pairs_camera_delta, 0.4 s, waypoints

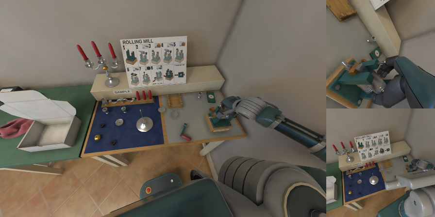R 367 15 618, 37 50 79, -13 -81 57, 48, tips 15 15 124, 24 78 125, 7 78 126, -10 40 61, -21 40 55. Camera 664, 0 -58 -82

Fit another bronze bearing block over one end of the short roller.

position x=+0 y=-17 z=-26 rotation rx=+0.0 ry=+0.0 rz=+0.1 grip=-1 thumb thumb_x=+0 thumb_y=+0 thumb_z=+0 index index_x=+0 index_y=+0 index_z=+0 middle middle_x=+0 middle_y=+0 middle_z=+0 ring ring_x=+0 ring_y=+0 ring_z=+4 little little_x=+1 little_y=-2 little_z=+3
